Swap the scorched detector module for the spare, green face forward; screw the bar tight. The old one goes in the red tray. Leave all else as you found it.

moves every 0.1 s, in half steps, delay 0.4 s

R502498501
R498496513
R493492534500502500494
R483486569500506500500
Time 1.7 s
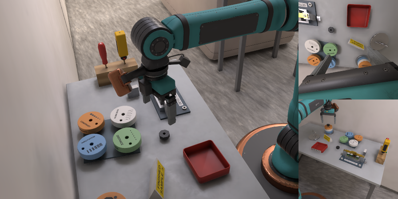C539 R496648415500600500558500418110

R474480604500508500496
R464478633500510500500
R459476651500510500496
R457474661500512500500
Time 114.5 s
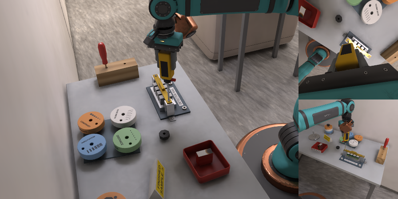C539 R504652478500600500408500540042

R503468501
R498446510501502502500
R490424522501508502500
R467434554500518500500
R441450588500532500500
R422460620500542500500
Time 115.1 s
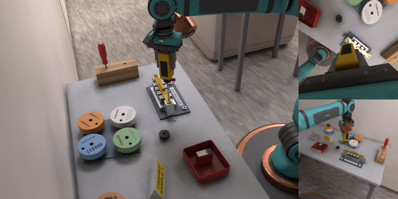C539 R504651478500600500408501540042

R410468641500550500500
R404474650502552499500
R402482655503554500500
R402494655503556500500
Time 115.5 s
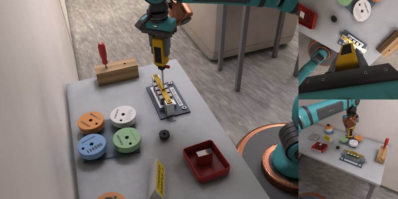C539 R497641489500600500415500552042

R402506655501556501500
R403518654501556501500
R402528652502554501500
R409532644500552500500
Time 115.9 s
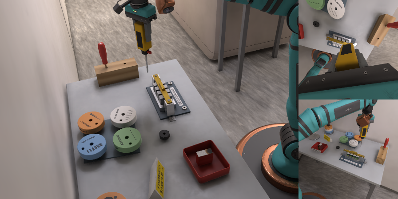C539 R481638512501600500433500574042

R419534631500546500500
R440536598500534500500
R463536563502522501500
R484526530
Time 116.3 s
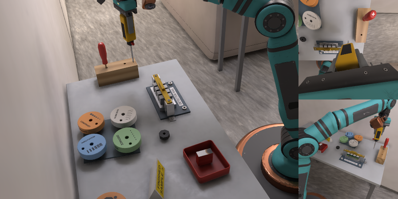C539 R467641533500600500454500589042

hold
hold
hold
hold
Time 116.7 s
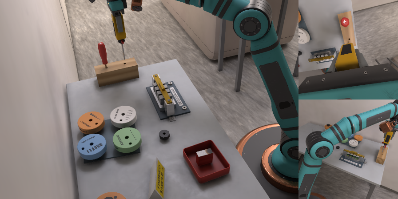C539 R458647548501600500471500596042

hold
R502508499
R502522499499500502500
R502536499
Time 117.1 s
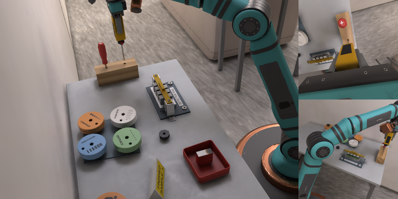C539 R457649549501600501472500596042

R504546501
R504560501
R504570499
R504572499
R504562499
